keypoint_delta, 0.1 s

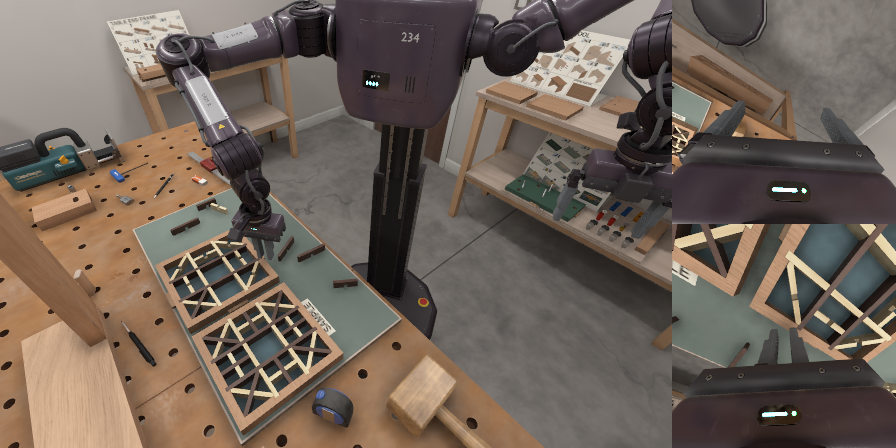R -189 639 583, -1 100 -1, -97 0 23, 16. L 443 411 441, 0 100 0, 92 0 -38, 110. Base. Camera 702, -1 68 73, 100 2 0

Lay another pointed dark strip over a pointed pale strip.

R525500537504500497496500504 L500500500500500500500500500 B500500500
